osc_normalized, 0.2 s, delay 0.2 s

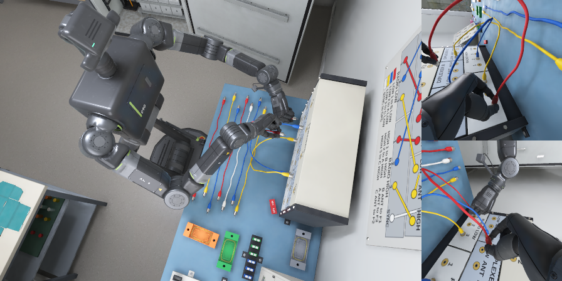R 563 38 221, 76 -1 -64, 2 100 0, 2, tips 15 35 125, 16 59 126, 7 45 64, -10 42 57, -22 42 52. L 610 179 82, 76 2 -64, -2 100 0, 2, tips 15 -35 124, 16 -59 126, 7 -45 64, -10 -43 57, -22 -41 52. Base. Camera 529 -346 1150, -21 29 -93, 95 29 -12

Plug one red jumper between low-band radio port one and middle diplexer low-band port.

[0.000, 0.000, 0.000, 0.000, 0.000, 0.000, 1.00, 0.000, 0.000, 0.000, 0.000, 0.000, 0.000, 0.000, 0.000, 0.000, 0.000, 0.000, 0.000, 0.000, 0.000, 0.000, 0.026, 0.003, 0.006, 0.005, 0.022, -0.056, 1.00, 0.000, 0.000, 0.000, 0.000, 0.000, 0.000, 0.000, 0.000, 0.000, 0.000, 0.000, 0.000, 0.000, 0.000, 0.000, 0.000, 0.000, 0.000]
